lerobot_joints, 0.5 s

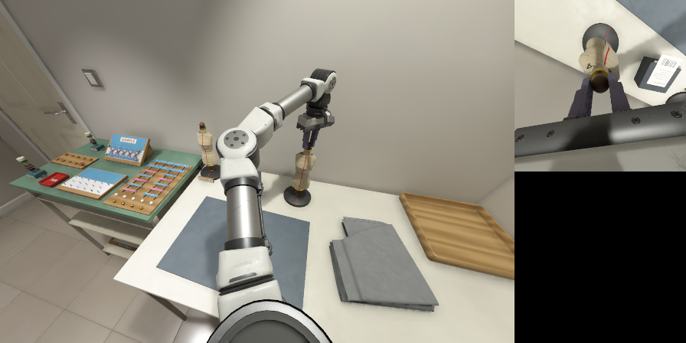R joints -23 106 83 61 79 103 104, 859 -95 304, 0 0 -100, -58 81 0, 24. Torso joints 656. Base. Head 9 40. Camera 254 13 657, 75 12 -65, 15 -99 0
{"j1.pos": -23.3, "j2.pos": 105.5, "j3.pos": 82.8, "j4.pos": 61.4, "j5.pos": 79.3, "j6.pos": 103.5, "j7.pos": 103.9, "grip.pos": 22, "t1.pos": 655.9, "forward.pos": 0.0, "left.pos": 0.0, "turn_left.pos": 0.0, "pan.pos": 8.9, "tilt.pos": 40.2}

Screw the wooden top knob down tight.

{"j1.pos": -23.2, "j2.pos": 105.7, "j3.pos": 82.7, "j4.pos": 61.2, "j5.pos": 79.2, "j6.pos": 103.7, "j7.pos": 104.2, "grip.pos": 45, "t1.pos": 655.9, "forward.pos": -0.1, "left.pos": 0.2, "turn_left.pos": 0.0, "pan.pos": 8.9, "tilt.pos": 40.2}
